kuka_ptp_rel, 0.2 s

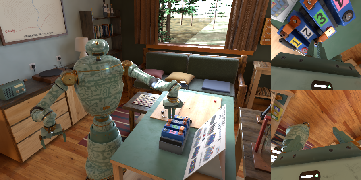R joints 16 52 3 113 164 164 124, 374 -430 47, -9 0 -100, 0 -100 0, 110. L joints 81 21 -42 53 106 -142 -127, 635 272 149, 0 -1 -100, -34 -94 1, 12. Torso joints 305. Base. Camera 1403 -418 802, -80 44 -41, 49 87 -2

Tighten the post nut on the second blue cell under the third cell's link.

L: PTP_REL {A1 -0.03, A2 0.06, A3 -0.07, A4 0.22, A5 0.21, A6 -0.12, A7 0.26}
L: GRIP(12.1)
